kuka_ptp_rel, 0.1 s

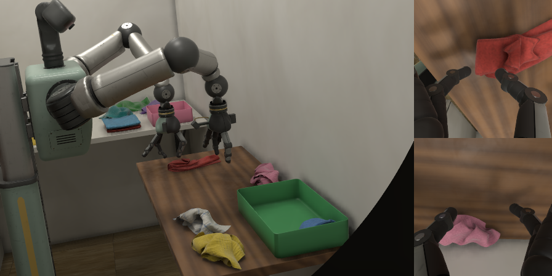R joints 114 24 -115 97 -72 20 68, 545 -122 104, 0 1 -100, -6 100 1, 79, tips 0 -49 145, 23 101 131, 0 48 147, -23 101 131. L joints 116 29 -120 124 -63 9 -26, 424 126 60, 0 0 -100, 88 -47 0, 36, tips 0 28 145, 23 -101 130, 0 -26 147, -23 -98 133. Torso joints 649. Base. Camera -3 -1859 686, 27 92 -27, 95 -30 -9

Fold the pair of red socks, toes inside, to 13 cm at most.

R: GRIP(80.1)
L: PTP_REL {A1 -0.96, A2 -0.20, A3 -0.44, A4 -0.26, A5 0.37, A6 -1.04, A7 -0.32}
